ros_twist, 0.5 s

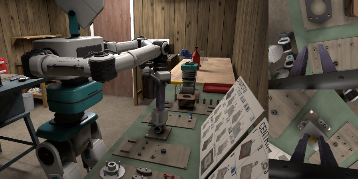R 474 27 132, 0 1 -100, -58 81 0, 30. L 373 264 96, 0 0 -100, 100 3 0, 30. Base. Camera 732 -863 480, -38 88 -28, 92 39 -3

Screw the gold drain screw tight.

right_twist: {linear: {x: 0.000, y: 0.000, z: 0.000}, angular: {x: -0.01, y: 0.01, z: 0.68}}
right_gripper: {position: 0.014}
left_twist: {linear: {x: 0.000, y: 0.000, z: 0.000}, angular: {x: 0.00, y: 0.00, z: 0.00}}
left_gripper: {position: 0.030}
cmd_vel: {linear: {x: 0.000, y: 0.000}, angular: {z: 0.000}}
